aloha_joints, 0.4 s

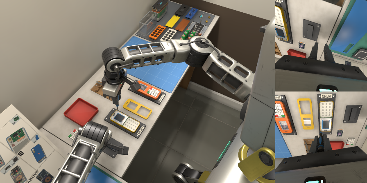R joints 97 7 -90 66 -84 94 -143, 509 -3 108, 0 0 -100, -38 92 0, 16. L joints 115 48 -118 117 91 -66 80, 428 177 61, 20 -7 -98, -22 97 -11, 20. Torso joints 304. Base. Camera 160 307 759, 38 -48 -79, -76 -65 3
[2.000, 0.842, -2.060, 2.048, 1.594, -1.159, 1.394, 0.19, 1.692, 0.125, -1.563, 1.154, -1.467, 1.643, -2.502, 0.14, 0.304, 0.000, 0.000, 0.000]

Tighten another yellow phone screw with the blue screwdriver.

[2.000, 0.841, -2.060, 2.046, 1.596, -1.159, 1.393, 0.19, 1.700, 0.126, -1.584, 1.154, -1.452, 1.625, -1.544, 0.00, 0.304, 0.000, 0.000, 0.000]
